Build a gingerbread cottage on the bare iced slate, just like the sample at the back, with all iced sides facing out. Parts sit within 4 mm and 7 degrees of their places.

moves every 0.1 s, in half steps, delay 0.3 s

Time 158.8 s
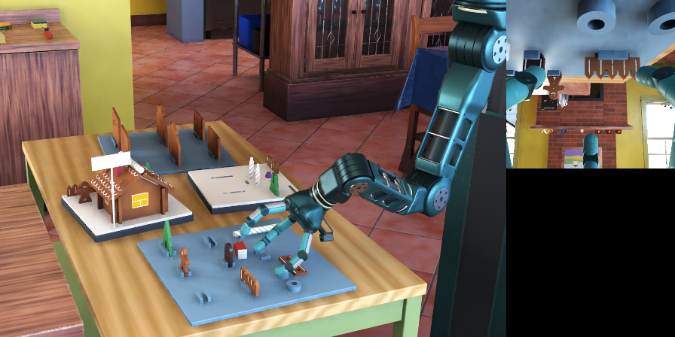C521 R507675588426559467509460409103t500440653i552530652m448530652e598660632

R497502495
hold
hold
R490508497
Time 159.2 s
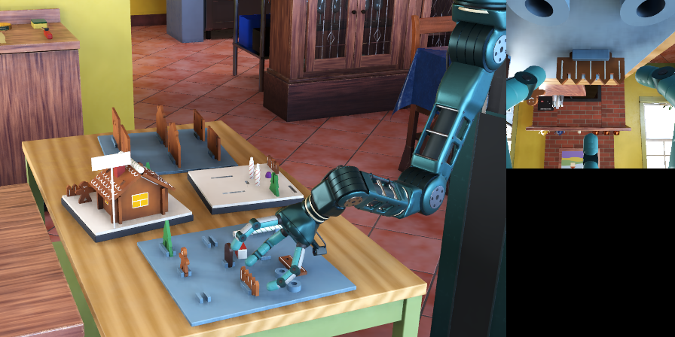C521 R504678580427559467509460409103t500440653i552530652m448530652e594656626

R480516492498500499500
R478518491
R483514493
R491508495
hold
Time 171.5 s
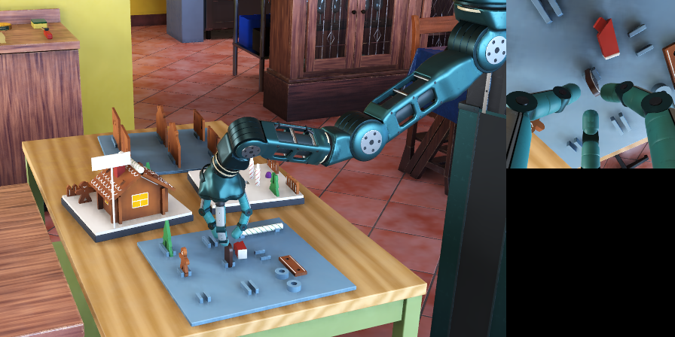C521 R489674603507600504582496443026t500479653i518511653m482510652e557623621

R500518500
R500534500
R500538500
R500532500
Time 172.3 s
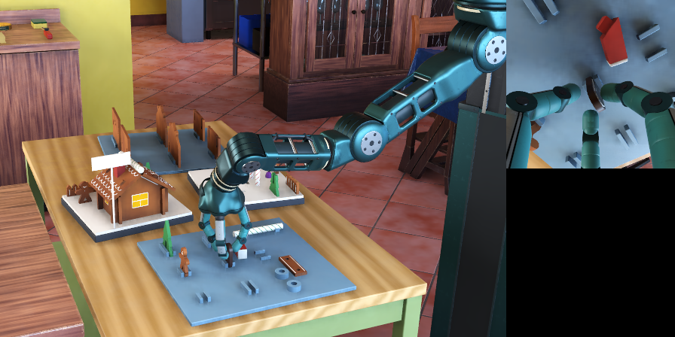C521 R489682604508600504582496442026t500479653i518511653m482510652e558624621

Rt500503500i497498500m502499500
Rt500505500i495497500m504498500
Rt500505500
Rt500505500i495497500m504498500
Rt500505500i495497500m504498500
Rt500505500i495497500m504498500
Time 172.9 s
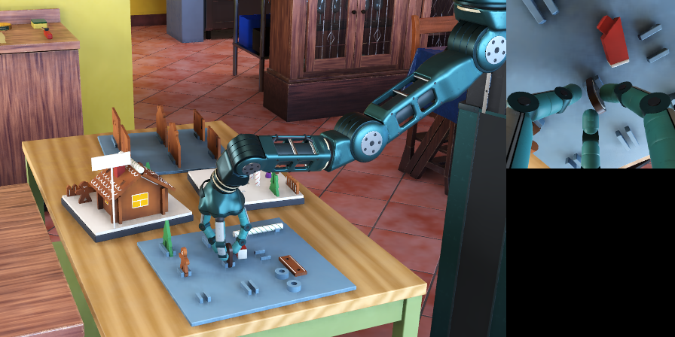C521 R489683603507600504582496442022t500481653i516509653m483510652e558624621

Rt500501500i499500500m504497500
Rm505497500
Rm505497499
Rm506497499
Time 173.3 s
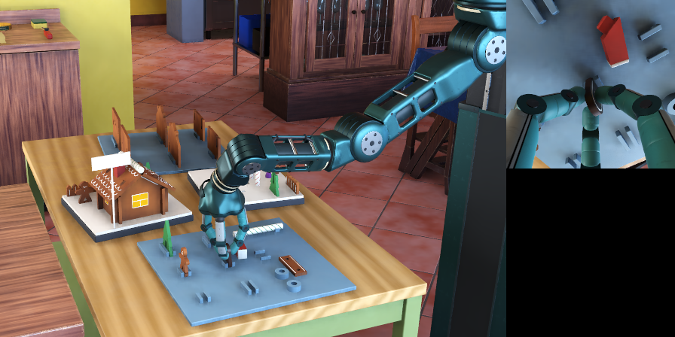C521 R489682603507600504582496442012t500487653i512507654m487508653e558624621

Rt500504498i493496497m504497497
Rt500508496i488493493m509495494
Rt500512494i483490490m513493491
hold
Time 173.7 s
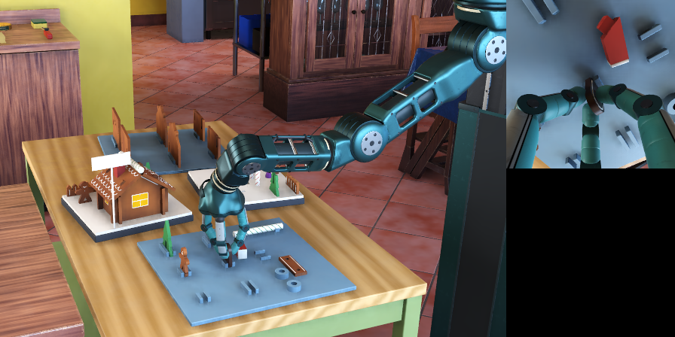C521 R489682603507600504582496442010t500486653i513508654m491505653e558624621

R500496500
R500480500
R496464505498502499500
R485458529499502498500
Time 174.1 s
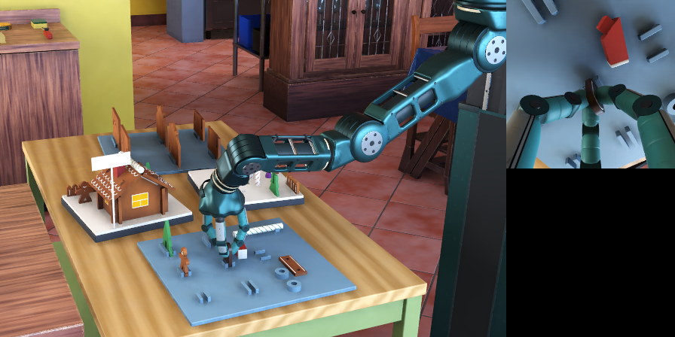C521 R489683604507600504582496442004t500492651i512507653m493504651e558624621

R472460556499504498500
R471462579497504497500
R477464594497504497500
R486470600
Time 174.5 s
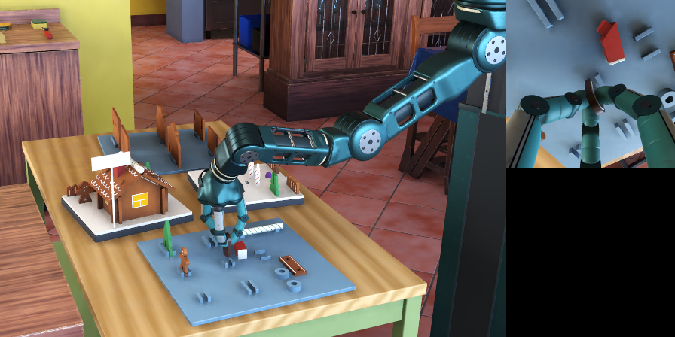C521 R487676606508600503581495442004t500492650i512507653m493504651e556623622

R491472604499502498500
R495476603
R497478604501502498500
R501482605
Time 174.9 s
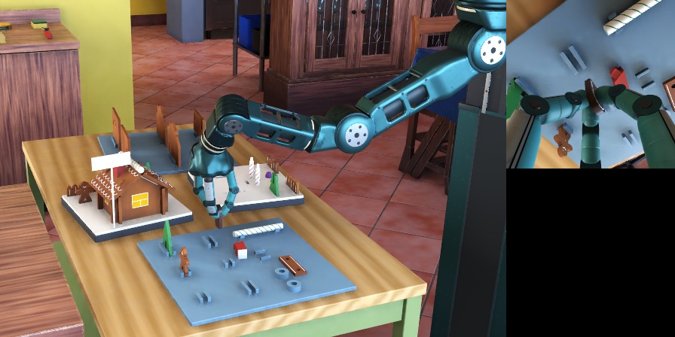C521 R482668626509600501579493439004t500492650i512507653m493504651e553624633

R503484606500502500500
R507490607
R509492605500502500500
R511494606
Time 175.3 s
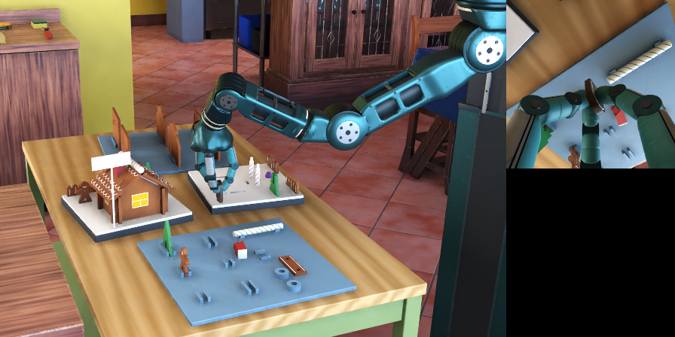C521 R482663649511599500578492438004t500492650i512507653m493504651e551626645

R514498605502502501500
R518506604
R521510603501502502500
R525518602
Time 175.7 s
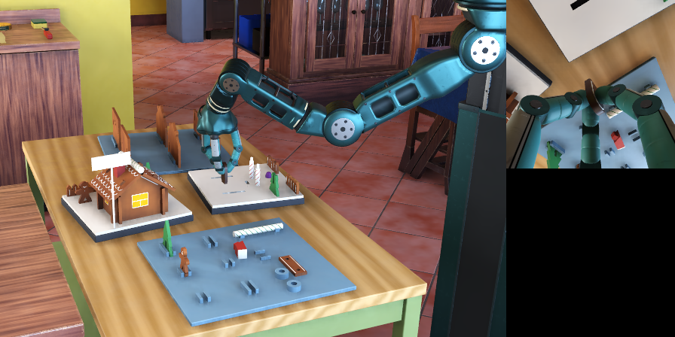C521 R484662672511599500578491437004t500492650i512507653m493504651e552628658

R528526599502502501500
R534538588504504501500
R534546573
R531544549503502503500
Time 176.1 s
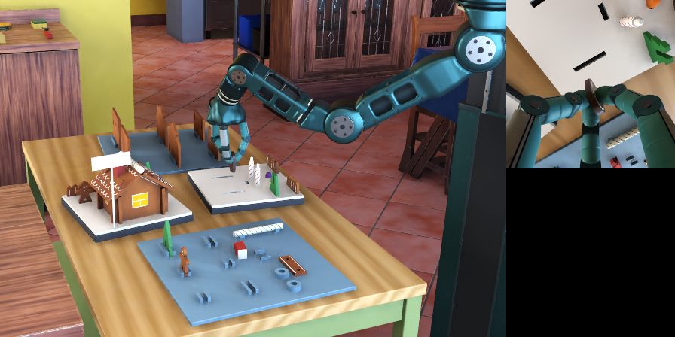C521 R488664695510600500577493436004t500492650i512507653m493504651e556631670

R523534528
R512518510
R503506503502500501500
R500500500
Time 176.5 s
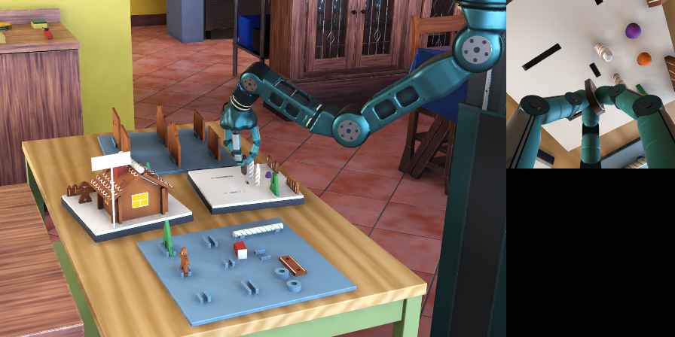C521 R496673711509600502575495434004t500492650i512507653m493504651e563637677

hold
hold
hold
R503504503491502503500
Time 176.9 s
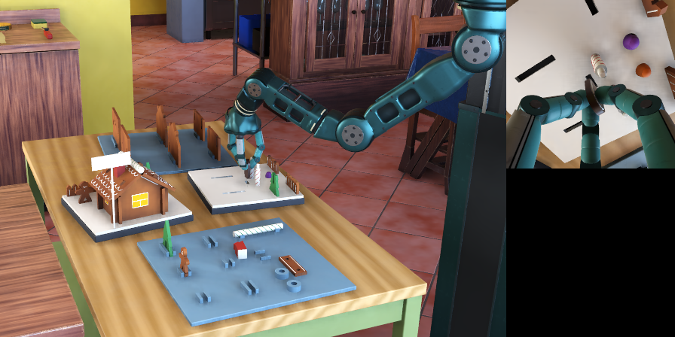C521 R497675713508600503575496434004t500492650i512507653m493504651e564639677

R504510507481502509500t500506497i485491492m509495494
R506512508476502509500t500505497i486492492
R505512506479502508500t500505498m509495495
R501510502488502507500
R500508500495502503500i486492493m508495495
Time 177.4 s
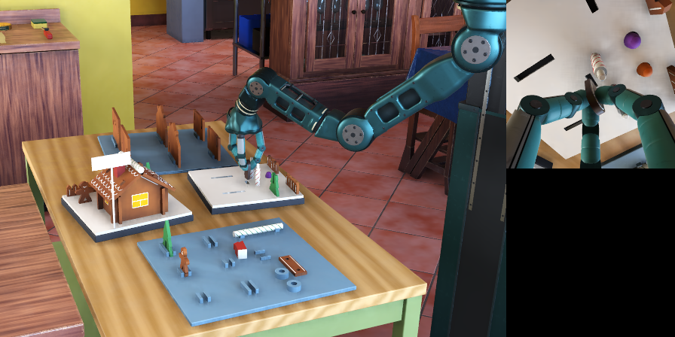C521 R497676713505600496575494434004t500492650i512507653m493504651e566639679

R502504501
R504502501
R506502502
R504504501
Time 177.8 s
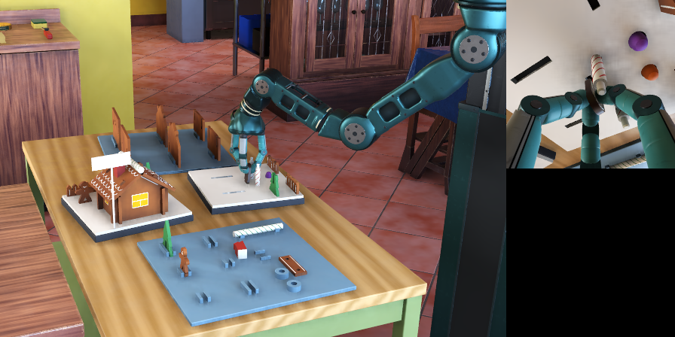C521 R498679714500599485574490434004t500492651i513507653m493504651e567639682

R499504502507498498500
R494502500514498494500
R494504494522500490500
R493506489526500489500
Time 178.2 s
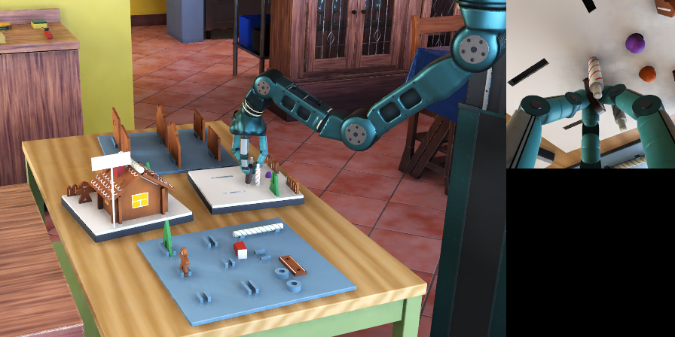C521 R499679714500599485574490434004t500492651i513507654m493504651e568640682

R495506490517498493500
R498504493507500496500
hold
R500502500500500500500
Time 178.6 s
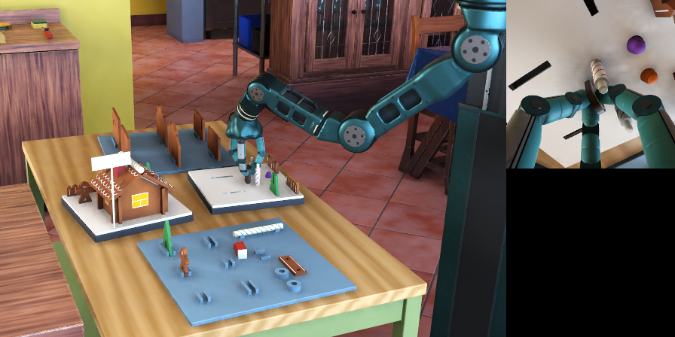C521 R498680713507600500574495433004t500492651i513507654m493504651e566640678

R500502500
hold
Rt500504498i487492493
Rt500500499i491495495m503498498
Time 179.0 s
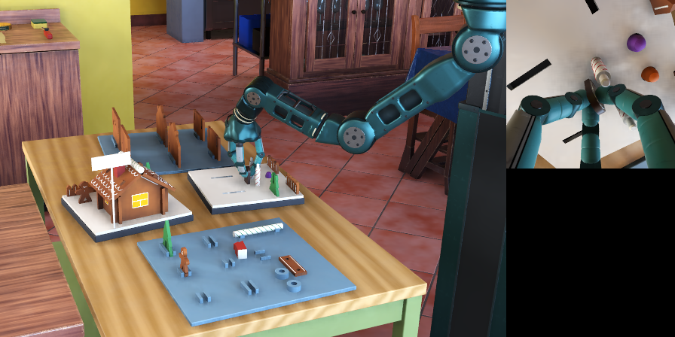C521 R497681713508600503574496433004t500492651i513507654m493504651e565640677

Rt500493500i499499497m495503500
Rt500489501i504502498m490506501
Rt500489502i505503499m489506502
Rt500491502i505503500m490506502
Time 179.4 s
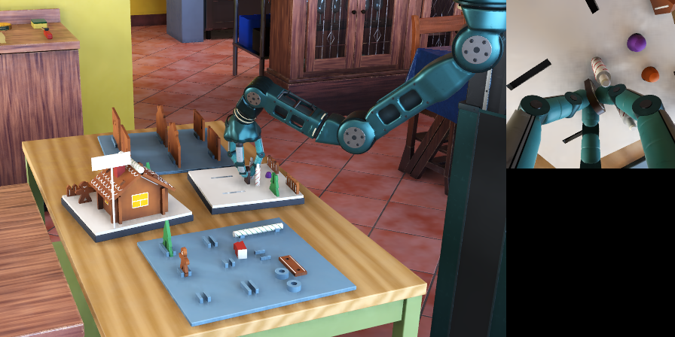C521 R497681713508600503574496433005t500491651i513507654m493504651e565640677

Rt500497501i503502501m496502501
Ri501500500
Rt500501500
hold
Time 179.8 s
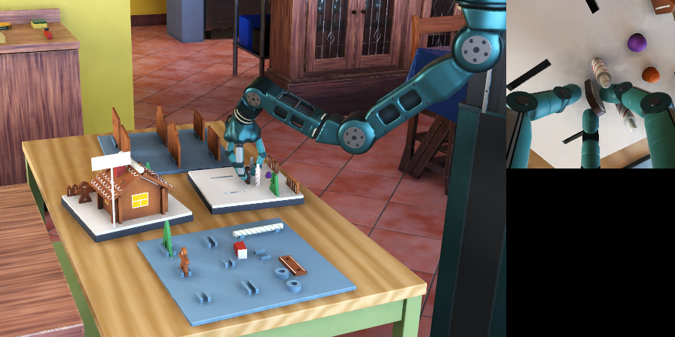C521 R497681713509600503574496433025t500479652i518510652m482510653e565640677

hold
R500478500t500495500i505503500m495503500
R500454500t500489500i510506500m491505500
R497436497501504504500t500484500i514508500m486508500
R491430489501510509500t500485500i513508500m487508500
R481420473501518517500
R474416456501524523500
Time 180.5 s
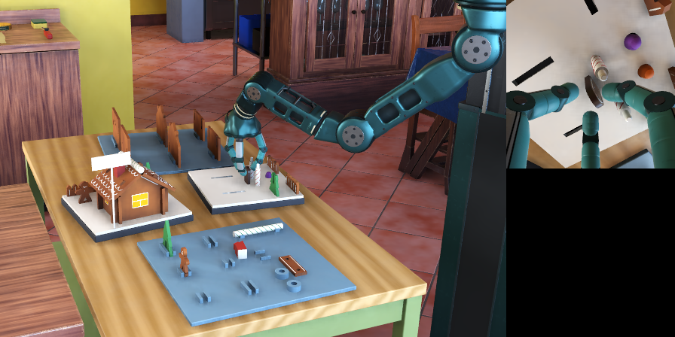C521 R497676713508600503574496433034t500475653i521512652m478512653e564639677

R469424438500528527500
R467436425497526530500
R466454412494524534500
R466470406492522533500
